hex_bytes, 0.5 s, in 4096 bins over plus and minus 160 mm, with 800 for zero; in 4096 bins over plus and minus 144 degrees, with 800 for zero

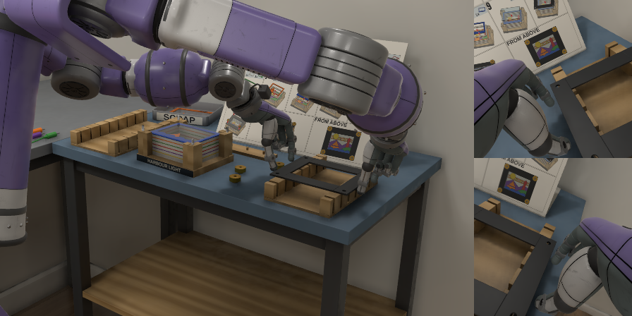R 266 457 1162, -21 97 15, 55 -1 83, 32, tips 15 15 125, 15 79 125, 6 43 74, -10 40 66. L 106 456 1275, 22 96 -14, -61 2 -79, 32, tips 15 -14 124, 15 -79 125, 6 -44 74, -10 -40 66. Base. Camera 503, 1 34 94, 100 -2 0

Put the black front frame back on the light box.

8728017FF800800800AB380080080080080080080080080080080080086B7FC7FD800800800AAD800800800800800800800800800800800800800800800
